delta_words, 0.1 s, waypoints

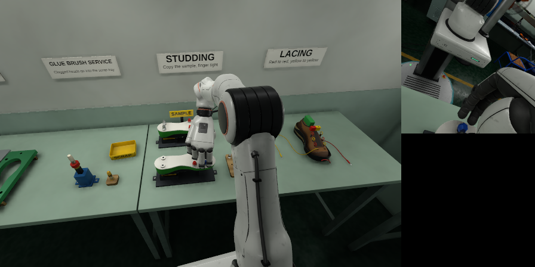R 25 616 519, 0 100 0, -14 0 -99, 22, tips 22 45 177, 34 88 178, 9 88 178, -14 58 90, -30 55 81. Base. Camera 761, 0 67 75, 100 0 0

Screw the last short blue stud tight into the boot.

R left 1 up 2 ccw 48 close 1t500500500i500499500m500500500r500499504l500500504 B500500500
